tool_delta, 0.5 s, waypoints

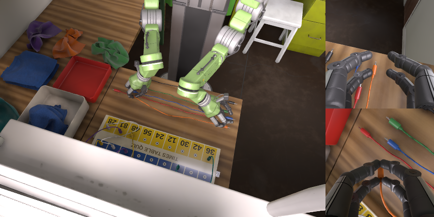R -121 862 557, -37 93 5, 88 33 35, 0, tips 18 -5 147, 18 7 147, -18 11 147, -18 -7 147. L 297 843 417, 73 65 -19, -14 -12 -98, 26, tips 18 21 147, 18 -21 146, -18 -21 147, -18 21 147. Base. Camera 942, 2 88 48, 100 -2 0

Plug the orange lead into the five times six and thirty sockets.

R494507490491480527500t500505498i500493497m500492497r500507497 L477494509494513522499i500500500m500500500r500500499 B500500500
